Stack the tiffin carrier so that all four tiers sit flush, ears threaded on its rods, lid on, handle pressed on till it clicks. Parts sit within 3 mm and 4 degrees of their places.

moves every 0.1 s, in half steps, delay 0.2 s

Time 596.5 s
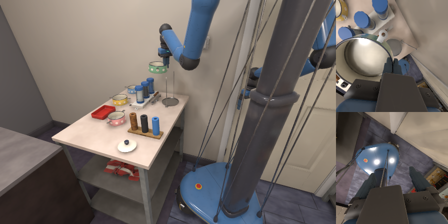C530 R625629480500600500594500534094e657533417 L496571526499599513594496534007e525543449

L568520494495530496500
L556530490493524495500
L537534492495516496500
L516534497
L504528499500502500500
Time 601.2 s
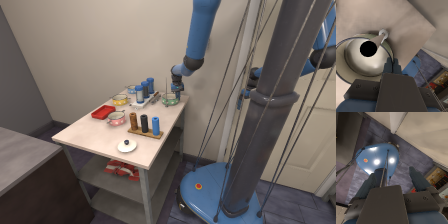C530 R626629480500600500594500534094e657533417 L515633526508599509600492503007e528543450

hold
hold
R500498500500500500460
R500498500500500500472
L503498499
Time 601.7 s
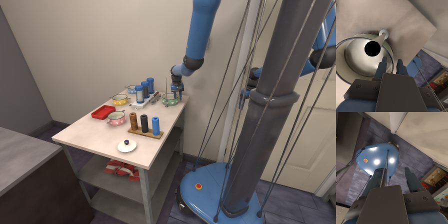C530 R625628480500600500594500534055e657533417 L515634526508599509600492503030e528543450

hold
hold
R496498501500498500500 L500494500
R475484510501488498500 L498470499
R453466520503476497500 L498444499
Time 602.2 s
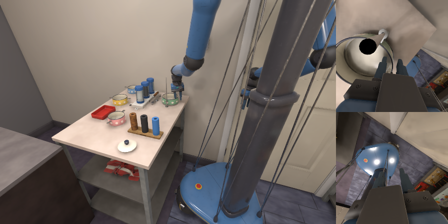C530 R625628480500600500594500535042e658533417 L515633526508599509600492503030e528543449

R436454525503468497500 L498434499
R429450526503466497500 L493434502500496500500
R425448527503464497500 L474438502503490499500
R423448526503464497500 L453442501504482499500
R423448528503464497500 L434440500506474502500
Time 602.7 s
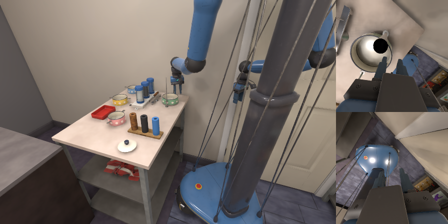C530 R608616487503600504580496560042e666538435 L513616526507599510599492507030e529544444

R424450529505464498500 L423436503506470502500
R427450528505464498500 L422438505506468502500
R427448528504464499500 L425442508506466502500
R424448529504464499500 L429446509503464503500
R424448529504464499500 L431448510503464503500
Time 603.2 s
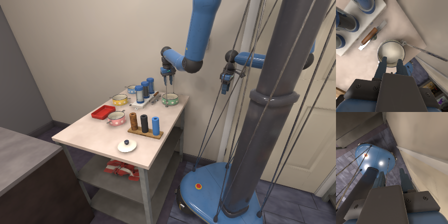C530 R587602495503600509554491584042e655544449 L492599527502598517594492534030e525544444

R424448529504464499500 L431448510503466503500
R424448529504464499500 L427448511503466503500
R425450527506464500500 L425448510503464503500
R425450527506464500500 L425448510503464503500
R424448529506464500500 L422444511503466503500
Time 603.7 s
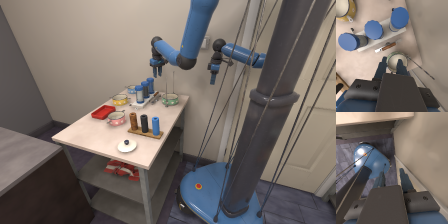C530 R566588503499599515522486597042e637547460 L472585530493598520577492564030e517541451

R424446529506466502500 L417442514502466505500
R423448526504466501500 L415442513502464505500
R423448526504464501500 L415440513502464505500
R423448526506464502500 L413440512502466505500
R423448526505464504500 L413438512502466505500
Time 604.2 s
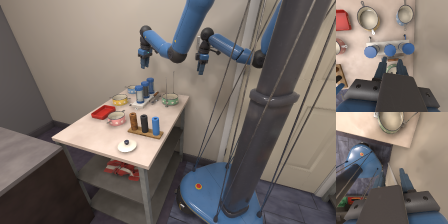C530 R545573510493598518488482598042e617545469 L449569533483597518551493586030e506534461

R423448526505464504500 L414438510502466507500
R425448527505464504500 L416440511502466507500
R423448526504464506500 L416440511502466507500
R423448526504464506500 L416440511500466506500
R423448526503464503500 L414440510500466506500
